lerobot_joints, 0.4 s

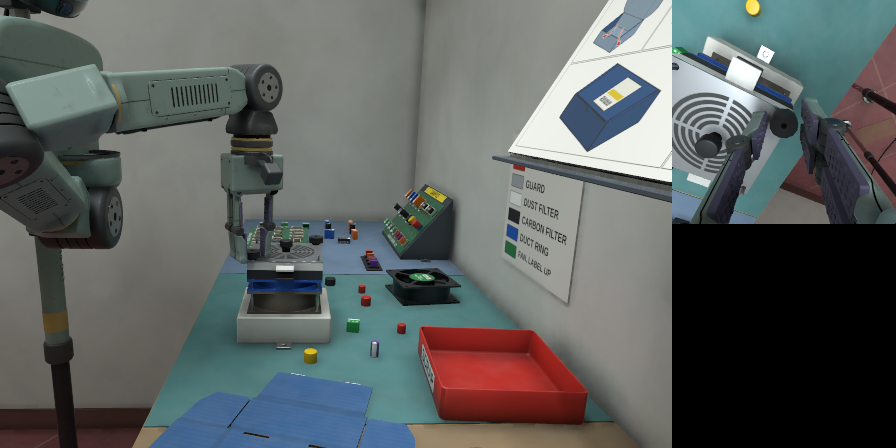R joints 88 111 -59 130 -54 97 112, 516 -72 154, 0 0 -100, -88 -47 0, 32. Torso joints 566. Base. Camera 592 -880 366, 7 98 -21, 100 -6 3
{"j1.pos": 88.1, "j2.pos": 111.5, "j3.pos": -59.4, "j4.pos": 130.0, "j5.pos": -53.8, "j6.pos": 97.2, "j7.pos": 112.1, "grip.pos": 27, "t1.pos": 566.1, "forward.pos": 0.0, "left.pos": 0.0, "turn_left.pos": 0.0}

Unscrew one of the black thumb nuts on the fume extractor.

{"j1.pos": 87.6, "j2.pos": 110.6, "j3.pos": -59.3, "j4.pos": 130.2, "j5.pos": -54.4, "j6.pos": 97.8, "j7.pos": 150.4, "grip.pos": 14, "t1.pos": 567.2, "forward.pos": 0.1, "left.pos": 0.0, "turn_left.pos": 0.0}
